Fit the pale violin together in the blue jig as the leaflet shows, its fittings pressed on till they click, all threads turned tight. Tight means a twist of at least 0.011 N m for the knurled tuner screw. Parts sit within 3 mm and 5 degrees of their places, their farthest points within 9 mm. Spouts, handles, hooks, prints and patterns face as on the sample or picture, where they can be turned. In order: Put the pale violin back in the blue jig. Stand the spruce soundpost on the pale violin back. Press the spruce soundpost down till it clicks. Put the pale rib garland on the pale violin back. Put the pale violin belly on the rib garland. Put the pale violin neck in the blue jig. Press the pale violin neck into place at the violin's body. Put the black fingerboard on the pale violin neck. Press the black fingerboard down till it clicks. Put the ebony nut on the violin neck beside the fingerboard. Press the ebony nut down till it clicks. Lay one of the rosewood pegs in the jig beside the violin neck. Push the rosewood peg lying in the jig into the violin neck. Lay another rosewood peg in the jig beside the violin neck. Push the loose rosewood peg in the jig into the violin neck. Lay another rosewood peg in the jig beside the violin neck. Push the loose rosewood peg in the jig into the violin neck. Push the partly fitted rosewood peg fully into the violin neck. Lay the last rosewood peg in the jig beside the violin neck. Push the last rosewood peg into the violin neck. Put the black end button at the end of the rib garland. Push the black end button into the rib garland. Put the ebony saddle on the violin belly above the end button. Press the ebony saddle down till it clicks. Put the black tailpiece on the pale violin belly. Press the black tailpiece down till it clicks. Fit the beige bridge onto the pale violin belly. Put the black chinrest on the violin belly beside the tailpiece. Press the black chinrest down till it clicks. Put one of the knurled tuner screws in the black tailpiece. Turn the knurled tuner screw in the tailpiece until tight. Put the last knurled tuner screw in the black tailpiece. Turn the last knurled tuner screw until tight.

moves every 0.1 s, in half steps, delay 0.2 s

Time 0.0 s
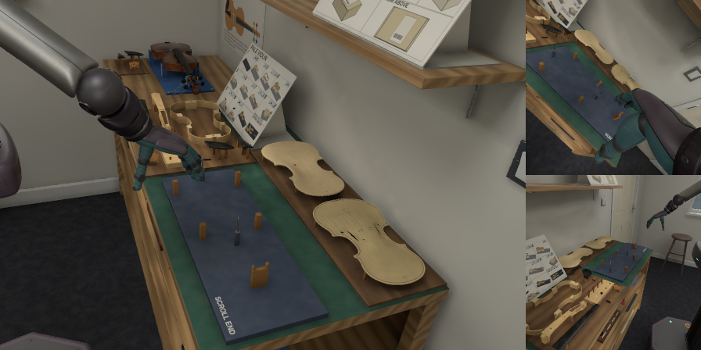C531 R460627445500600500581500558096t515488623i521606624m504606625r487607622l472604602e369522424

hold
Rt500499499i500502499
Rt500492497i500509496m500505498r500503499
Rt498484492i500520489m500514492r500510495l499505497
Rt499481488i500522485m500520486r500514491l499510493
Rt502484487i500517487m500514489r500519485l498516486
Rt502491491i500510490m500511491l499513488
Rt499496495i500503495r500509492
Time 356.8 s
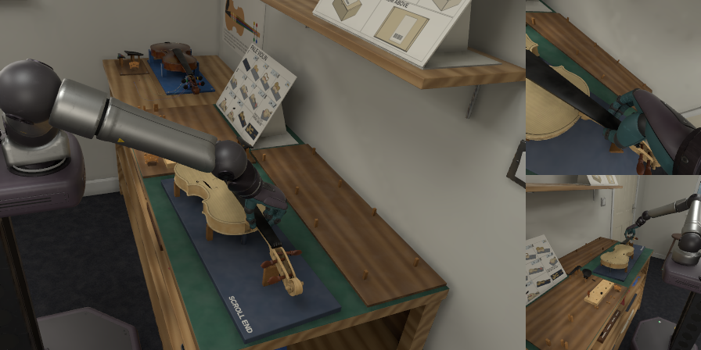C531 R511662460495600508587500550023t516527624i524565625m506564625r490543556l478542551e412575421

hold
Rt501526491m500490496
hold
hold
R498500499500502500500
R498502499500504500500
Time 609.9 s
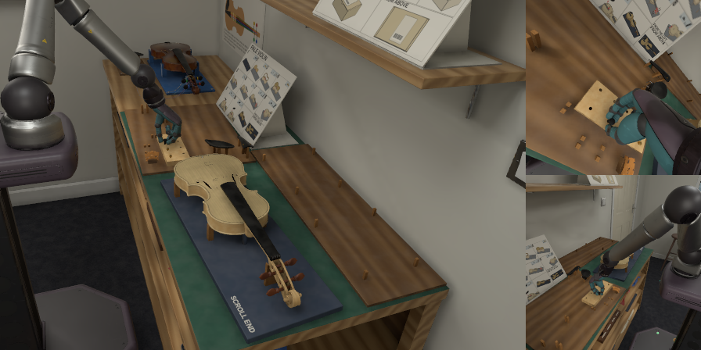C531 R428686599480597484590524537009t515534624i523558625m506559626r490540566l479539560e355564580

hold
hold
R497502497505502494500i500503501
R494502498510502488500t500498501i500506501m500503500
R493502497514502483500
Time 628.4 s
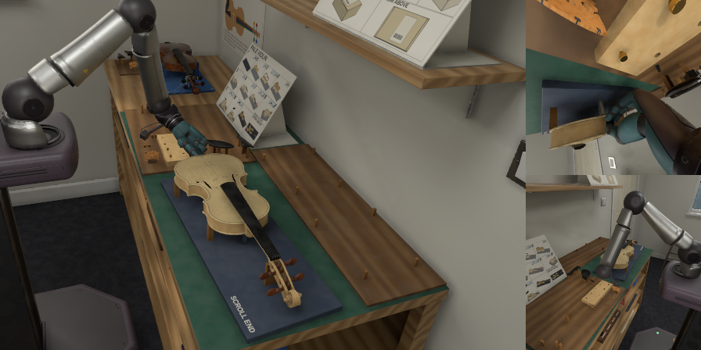C531 R462676556546500411555578529004t514537624i523553625m507558626r490543556l478542551e421573556

R499498494494502511500
R499498494493500515500
R499498494492500517500
R499498494493500515500
R499498494493500512500
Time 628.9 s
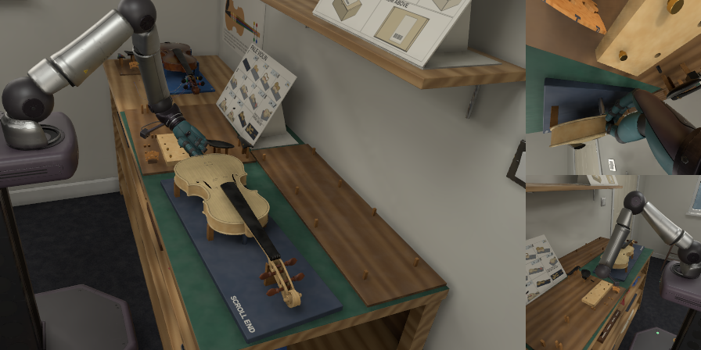C531 R462676556545500411551582526004t515537624i523553625m507558626r490543556l478542551e422573555

hold
Rt500507498i500499500m499494497
R498500496t500502499m500498499
Rt500499500i500501500m500501500
R497500497t500497500i500503500m500503500
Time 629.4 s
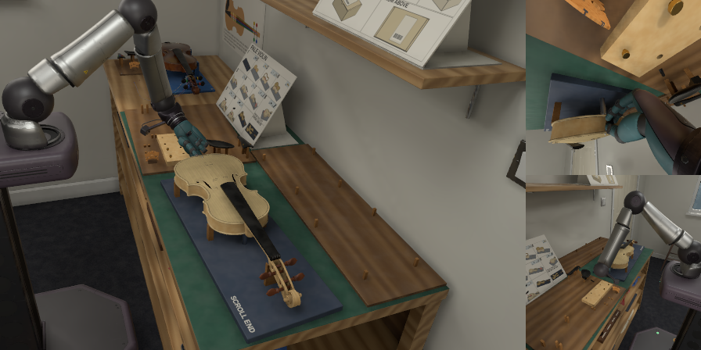C531 R462676556546500411546586523004t515537624i523554625m506558625r490543556l478542551e422573554

Rt500497500i500504500m500504500
hold
R498498499
Ri500502500m500499500r500500503l500499501
Ri500502500r500500504l501498505
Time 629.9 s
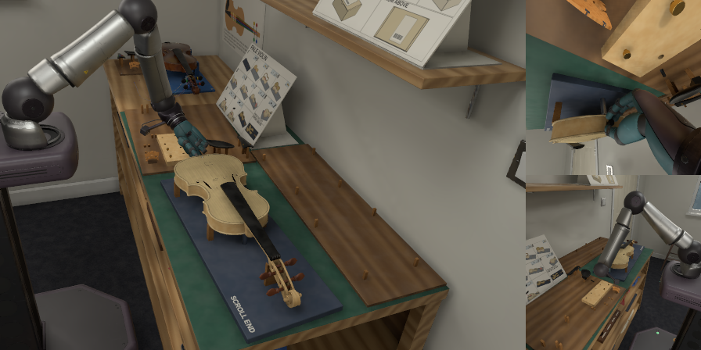C531 R461676555545500411546586523012t515533624i523558625m507562626r490543556l478542551e422573555

Ri500502500r500496505l500499504
Rr500498505l501499506
Rr500500503
Rr500500503l501499503
Rr500500502
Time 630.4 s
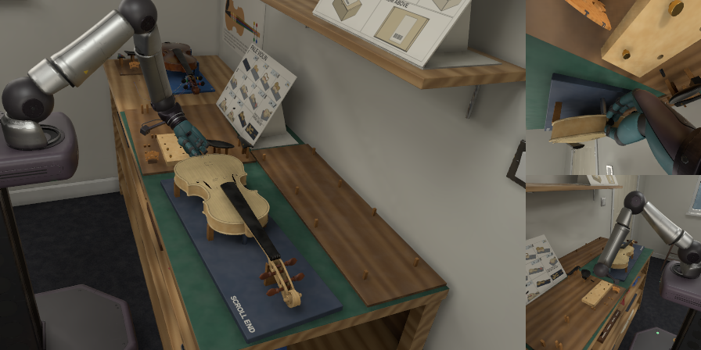C531 R461676556545500411546586523013t515533624i523560625m507561626r490541563l479539557e422573555

Rl500500501
Rt500497500i500504500m500503500r500500501
Rl500500501
hold
Rr500500501
hold
R493500505
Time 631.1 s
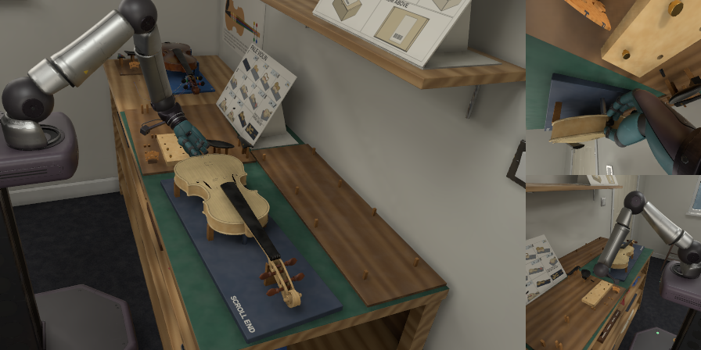C531 R461676556545500411546586523019t515530624i523564625m507564626r490541566l478539560e422573555

R490498512503500500500
R487498520510496498500
R487494520519490495500
R486492517526484493500
R489490514532482492500
R488492511534480489500
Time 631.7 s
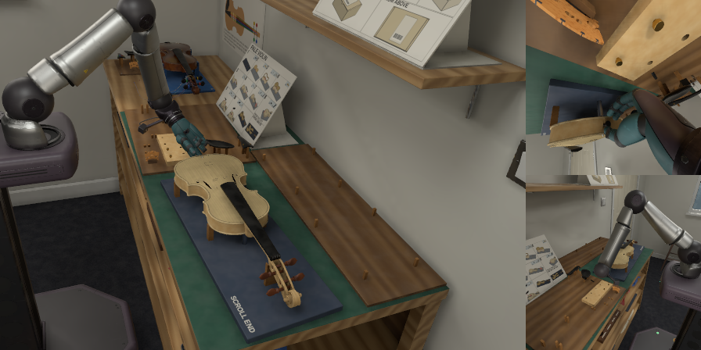C531 R460676559549506413546583532019t515530624i523564625m507564626r490541566l478539560e420570554

R490492510536480490500
R488492508533480491500
R491494505528484494500
R493496502519490495500
hold
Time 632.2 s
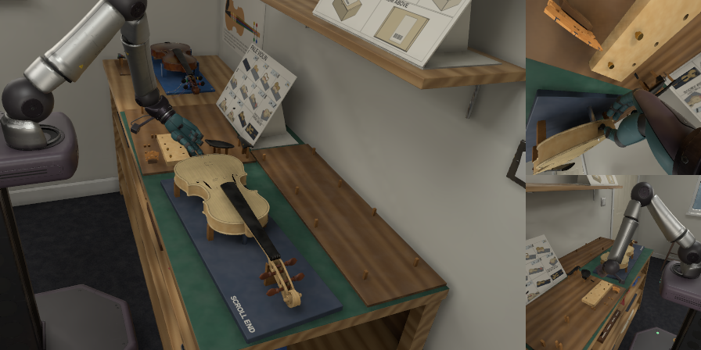C531 R458675562561521424545570555019t515530624i523564625m507564626r490541566l478539560e416563549

hold
hold
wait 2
Rt504501500i501505501m500501500
Rt527513497i502525501m500512503r500499504l500500501
Rt546532485i503554491m500543503r498509534l500500514
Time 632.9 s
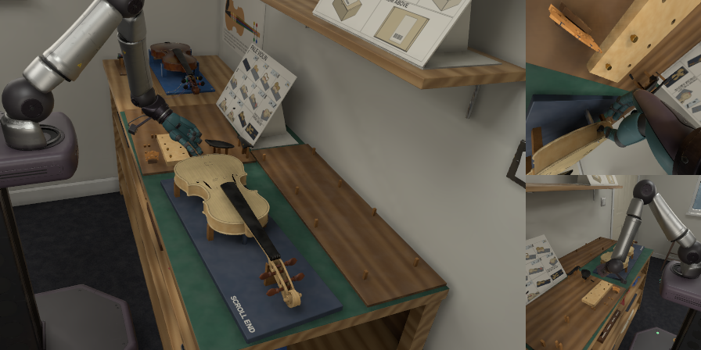C531 R458675563563524426545567559019t516530624i523564625m507564626r490541566l478539560e416562548

Rt544548469i502560480m499572488r494551553l493522540
Rt519555458i501549472m498565479r493594530l483566536
Rt495545463i500527479r495587499l479579509
Rt488524481i500511490r499548482l485557485
Rt492506497i499499502m499502498r500511492
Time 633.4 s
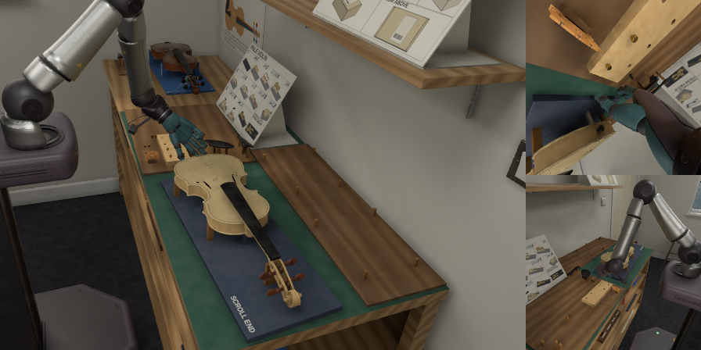C531 R458675563563524426545567559036t570587586i527636604m505641614r483612618l466583606e416562548

Rt495496505i493477520m499478513r500494504l499502497
Rt492481511i490445529m499431513r502458516l503479513
Rt482467510i493421521m501406480r505416496l513439510
Rt471458501i498433506m502428453r506417460l519425479
Rt473464493i500465496m502470456r505452451l515447457
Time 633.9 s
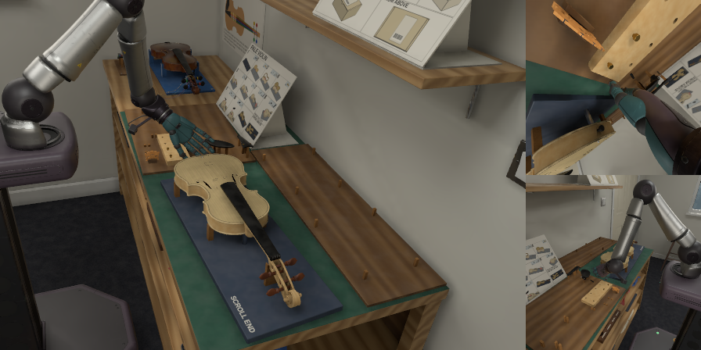C531 R458675563563523426545567559000t554588587i518601626m504595626r484608619l459605599e416562548

Rt482479494i500488497
Rt492490496m500499493
Rt497497498i500497499r500500494l501501496
R501498496t498498499i500498499
R503498490t498498499i500499500
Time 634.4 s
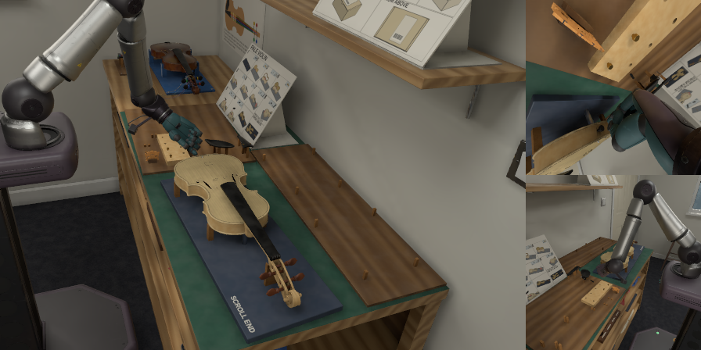C531 R458675563563524426545567559000t524546582i517550625m506543575r490540570l478538561e416562548

R507498485t498499499i500499500
R509500479t499499499
R510500478498498499500i500499500
R509500479
R507498482
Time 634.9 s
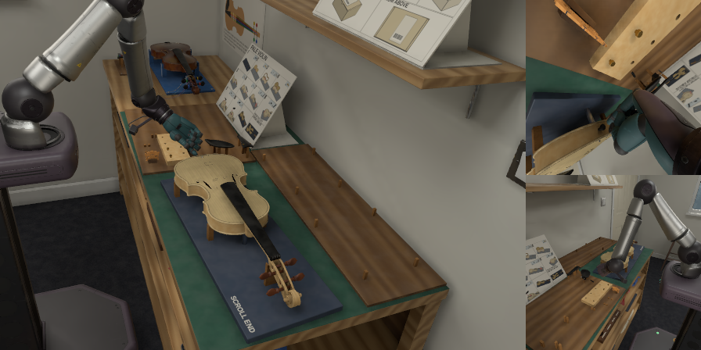C531 R459675561563523426545567559000t521544580i517547624m506543574r490540566l478539560e416561547

R504498488
hold
hold
hold
hold
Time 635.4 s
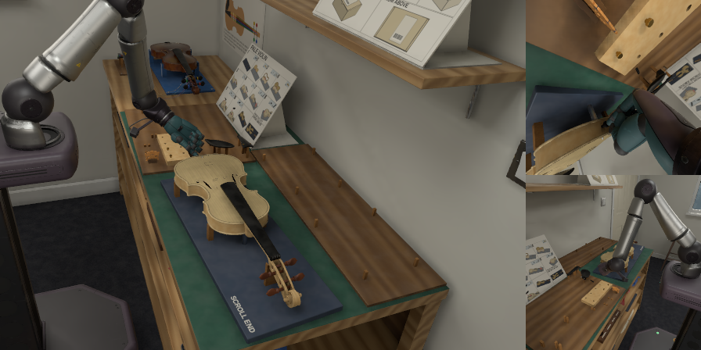C531 R460675558564523426545567559000t521544580i517547624m506543574r490540566l478539560e416561546

R501500498
R503502497
R505504494
R506502492
R505500491
R505500491
R503500490
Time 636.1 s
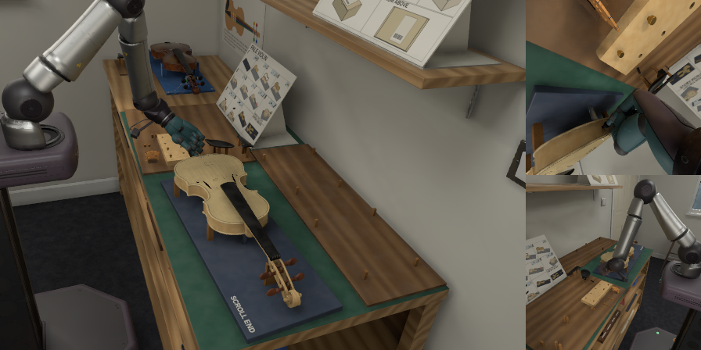C531 R461676558564523426545567559000t521544580i517547624m506543574r490540566l478539560e417561546

R503498490
R503498490i500502501
R503498490
hold
hold
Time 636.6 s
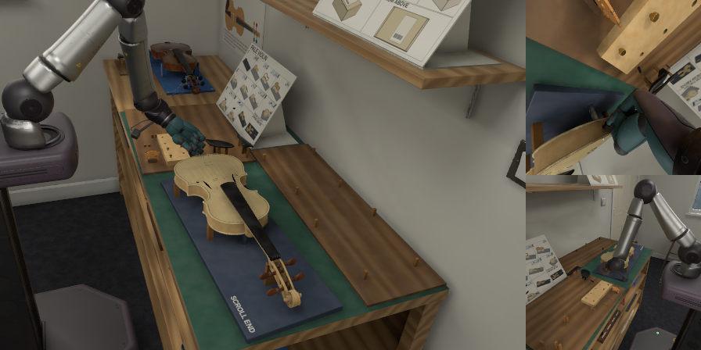C531 R462676557564523427544567559000t521544580i517548625m506543574r490540566l478539560e417561546

hold
R500498490
R500496490i500498499
R499496489
R500496487
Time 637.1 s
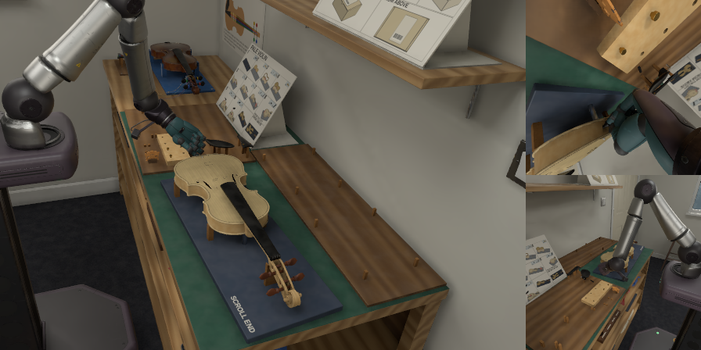C531 R462676557564523427544567560000t521544580i517550625m506543574r490540566l478539560e417561545

R501496486i500497499
hold
hold
R503498487
Ri501494498
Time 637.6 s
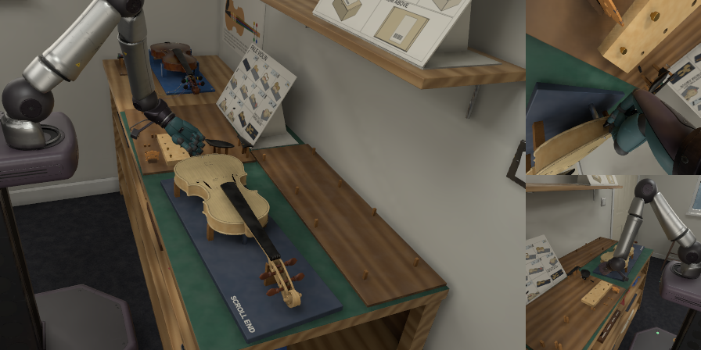C531 R461675557564523427544567560000t521544580i516552626m506543574r490540566l478539560e417560545

hold
Ri501493498
Ri501493498
hold
Ri501491497
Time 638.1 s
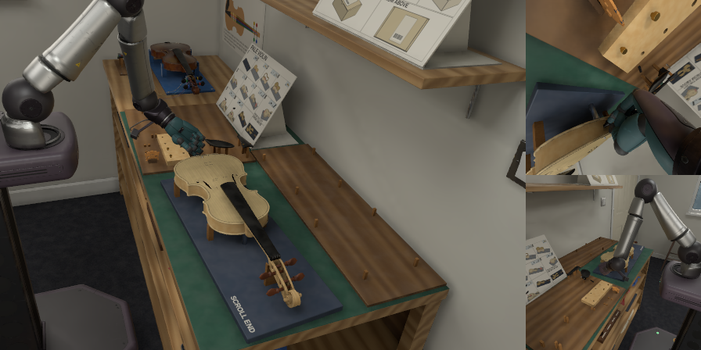C531 R461675557564523427544567560000t521544580i517551626m506543574r490540566l478539560e417560545

Ri501491497
Ri502491496
Ri501491497
hold
R504496485i501492497
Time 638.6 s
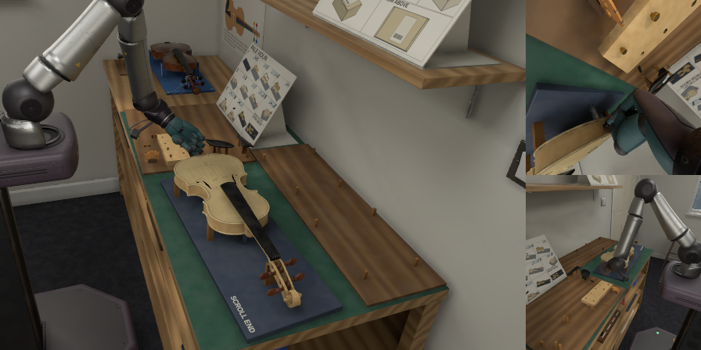C531 R461676557564523427544567560000t521544580i517549625m506543574r490540566l478539560e417560545

R505496484i502491496
R507496482
R506496479i502490496
hold
Ri501488495
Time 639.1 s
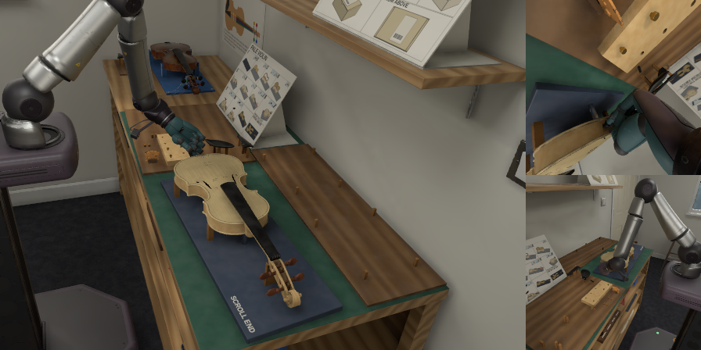C531 R461675557564524427544567560000t521544580i518549625m506543574r490540566l478539560e417560545

Ri501489496
hold
hold
Ri502490496
hold
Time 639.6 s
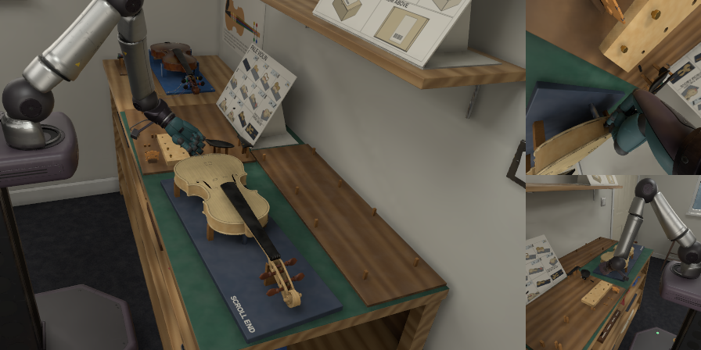C531 R462675556564524427544567560000t521544580i517548625m506543574r490540566l478539560e417560544

hold
hold
hold
R505498484
R507500482
R508500481
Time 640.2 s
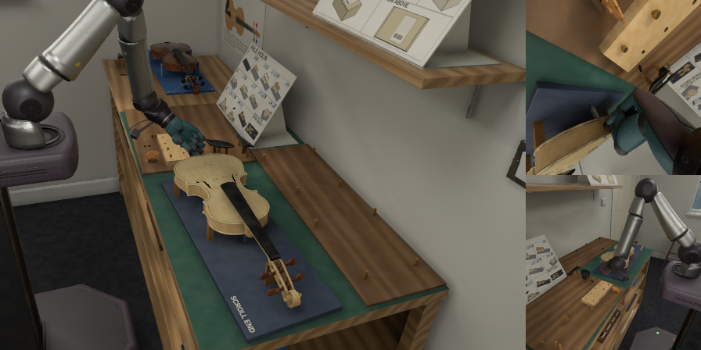C531 R462675556564524427544567560000t521544580i518548625m506543574r490540566l478539560e417560544

hold
R509498479i501491496
hold
R508496478
Ri501490496
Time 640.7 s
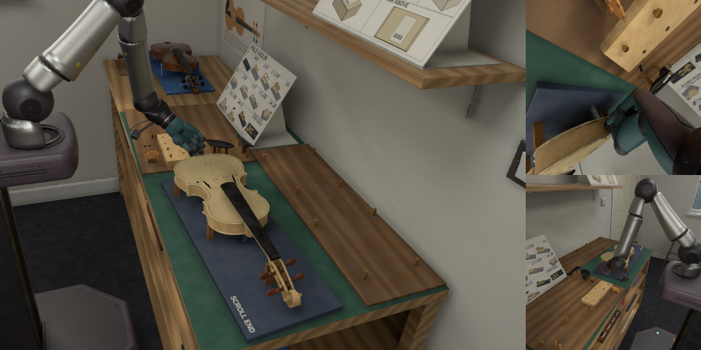C531 R462676556564524427544567560000t521544580i517548624m506543574r490540566l478539560e417560544

Ri502489495
Ri501491496
Ri501493497
Ri501494497
hold
